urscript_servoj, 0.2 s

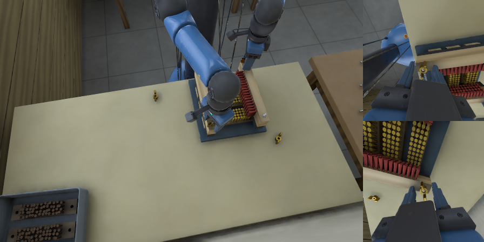R joints -16 15 85 0 -100 -102, 514 -95 127, 0 0 -100, 89 46 0, 44. L joints -31 -17 120 0 -103 102, 290 88 127, 1 0 -100, 94 -34 1, 46. Torso joints 809. Base. Camera 767 -234 789, -38 5 -92, 16 99 -1
servoj([-0.2706, 0.2646, 1.4780, 0.0013, -1.7410, -1.7734]) # right
rq_move(137) # right
servoj([-0.5486, -0.3050, 2.1006, -0.0015, -1.7905, 1.7758]) # left
rq_move(130) # left
set_torso([0.809])
set_base([0.000, 0.000, 0.0000])

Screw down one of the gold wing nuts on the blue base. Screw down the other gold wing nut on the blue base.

rq_move(130) # right
set_base([0.000, 0.000, 0.0001])
